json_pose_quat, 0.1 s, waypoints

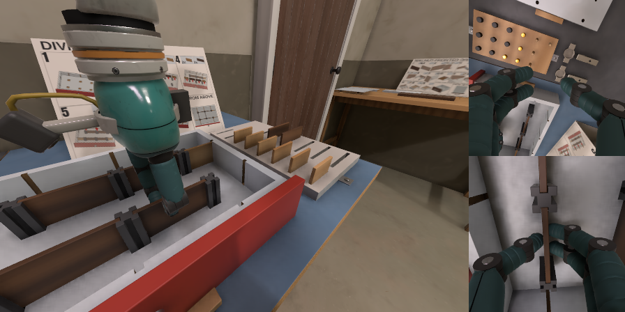R 359 -45 36, 5 -1 -100, 98 17 5, 3, tips 0 -11 145, 12 9 147, -12 8 147. L 393 366 234, 0 -1 -100, 91 41 0, 31, tips 0 25 145, 12 -23 147, -12 -23 147. Base. Head -30 30. Camera 186 -46 190, 75 -44 -50, -50 -86 0
{"right": {"position": [0.359, -0.045, 0.036], "rotation": [0.021, 0.645, 0.764, 0.014], "gripper": 0.003, "thumb": [0.000, -0.011, 0.145], "index": [0.012, 0.009, 0.147], "middle": [-0.012, 0.008, 0.147]}, "left": {"position": [0.393, 0.366, 0.234], "rotation": [0.001, 0.544, 0.839, -0.003], "gripper": 0.031, "thumb": [0.000, 0.025, 0.145], "index": [0.012, -0.023, 0.147], "middle": [-0.012, -0.023, 0.147]}, "base": [0.000, 0.000, 0.000], "head": [-0.528, 0.524]}

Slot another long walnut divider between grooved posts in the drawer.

{"right": {"position": [0.359, -0.046, 0.035], "rotation": [0.021, 0.647, 0.762, 0.015], "gripper": 0.008, "thumb": [0.000, -0.014, 0.145], "index": [0.012, 0.013, 0.147], "middle": [-0.012, 0.012, 0.147]}, "left": {"gripper": 0.032, "index": [0.012, -0.024, 0.147], "middle": [-0.012, -0.024, 0.147]}, "head": [-0.526, 0.524]}
